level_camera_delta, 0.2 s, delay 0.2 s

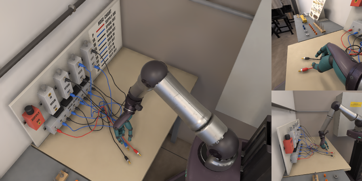R -52 1212 597, 23 78 -59, -93 0 -36, 12, tips 15 28 124, 15 66 125, 7 43 74, -10 40 66, -21 39 60. Base. Camera 1280, 0 80 59, 100 0 0

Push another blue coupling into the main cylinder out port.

R499517504502492501501t499500500i500500500m500500500r500500500l500500500
